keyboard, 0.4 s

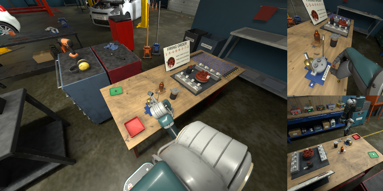R 114 585 387, -22 91 35, 84 -1 55, 6, tips 16 30 124, 16 58 126, 7 44 67, -10 42 59, -21 41 53. Base. Head -38 50. Camera 1553, 0 77 64, 100 0 0

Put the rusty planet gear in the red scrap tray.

> a20 f3 s8 x6
